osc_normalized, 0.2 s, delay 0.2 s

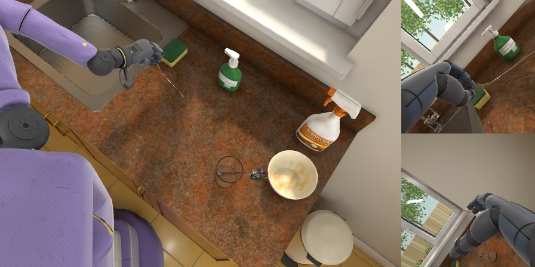R 476 -86 1245, -8 99 12, 100 8 -3, 83, tips 17 -11 104, 26 92 107, 7 92 107. L 352 574 1026, 33 31 -89, -76 -47 -45, 0, tips 17 -33 104, 26 -47 106, 7 -47 106. Camera 376 -36 1836, 10 38 -92, 99 -12 6

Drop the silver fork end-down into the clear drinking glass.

[0.000, 0.000, 0.000, 0.000, 0.000, 0.000, -1.00, 0.000, 0.000, 0.000, 0.000, 0.000, 0.000, 0.000, 0.000, 0.000, 0.138, -0.150, 0.208, 0.150, 0.036, -0.141, 1.00, 0.000, 0.000, 0.000, 0.000, 0.000, 0.000, 0.000, 0.000, 0.000]
